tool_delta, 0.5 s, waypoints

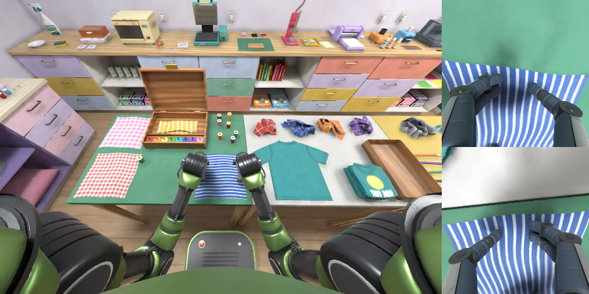R 100 716 333, 0 100 0, -2 0 -100, 43, tips 0 -31 146, 12 30 147, -12 30 146. L -95 716 333, 0 100 0, -1 0 100, 43, tips 0 30 145, 12 -29 146, -12 -30 146. Base. Head 0 55. Camera 1533, 0 82 57, 100 0 0

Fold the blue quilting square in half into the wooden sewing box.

R500500502500500500490t500505500i500495500m500495500 L500501502500500500492t500496500i500504500m500504500 B500500500 E500500
